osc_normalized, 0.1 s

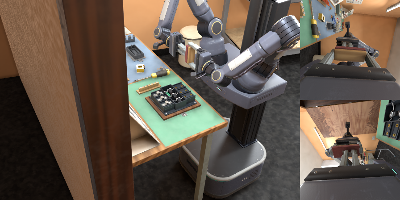R 350 -11 1076, 0 100 1, 0 1 -100, 11. L 351 16 1089, 0 -100 -1, 0 -1 100, 89. Base. Camera 1171 1066 1915, -38 -66 -64, -87 50 0

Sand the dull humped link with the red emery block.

[-0.001, -0.002, 0.043, 0.000, 0.000, 0.000, 1.00, 0.000, 0.000, 0.000, 0.000, 0.000, 0.000, -0.44, 0.000, 0.000, 0.000]
